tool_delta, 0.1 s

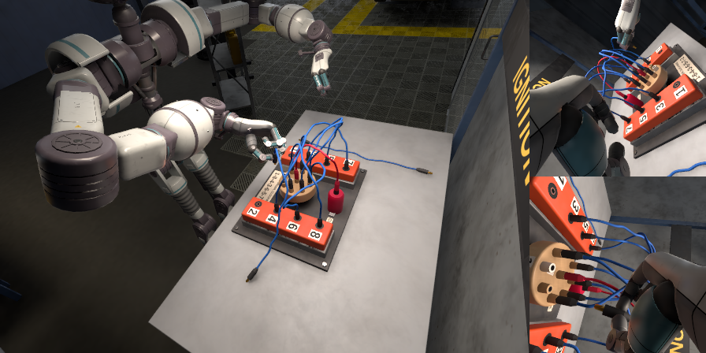R -40 560 638, 43 51 -74, 87 -3 49, 0, tips 26 44 132, 27 72 135, 9 56 78. L 178 565 1004, 25 90 -36, 29 29 91, 6, tips 24 -39 133, 26 -77 135, 9 -54 93. Base. Camera 807, -10 70 70, 99 14 0

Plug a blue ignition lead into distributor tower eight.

R522506515482493494500t505527482i506475483m500500499 L500500500500500500499t500500500i500500500m500500500 B500500500
